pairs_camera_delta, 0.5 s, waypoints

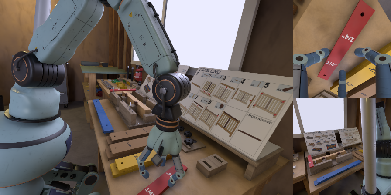R 39 218 385, -8 96 28, -67 -26 70, 63, tips 0 -40 146, 34 19 146, -34 20 146. Base. Camera 340, 8 -96 -28

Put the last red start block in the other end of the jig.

position x=-3 y=+29 z=+8 rotation rx=-0.1 ry=-0.4 rz=-0.2 grip=+1 thumb thumb_x=+0 thumb_y=-1 thumb_z=+0 index index_x=+0 index_y=+0 index_z=+0 middle middle_x=+0 middle_y=+0 middle_z=+0 | base forward=+0 left=+0 turn_left=+0.0
